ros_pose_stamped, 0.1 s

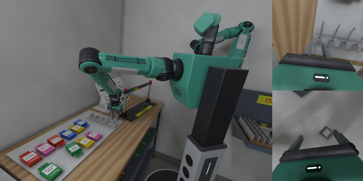R 362 -284 552, 25 -78 -57, 25 63 -74, 110. L 260 499 80, -1 -1 -100, 62 78 -1, 34. Base. Camera -608 605 608, 91 -27 -31, -25 -96 9
right_pose: {position: {x: 0.3616, y: -0.2843, z: 0.5516}, orientation: {x: 0.060, y: 0.885, z: -0.428, w: 0.172}}
right_gripper: {position: 0.1100}
left_pose: {position: {x: 0.2605, y: 0.4993, z: 0.0803}, orientation: {x: -0.329, y: -0.944, z: 0.007, w: 0.001}}
left_gripper: {position: 0.0338}
base: {forward: 0.0000, left: 0.0000, turn_left: 0.000}

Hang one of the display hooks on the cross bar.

right_pose: {position: {x: 0.3615, y: -0.2841, z: 0.5517}, orientation: {x: 0.061, y: 0.885, z: -0.428, w: 0.172}}
left_pose: {position: {x: 0.2616, y: 0.4974, z: 0.0802}, orientation: {x: -0.329, y: -0.944, z: 0.007, w: 0.001}}
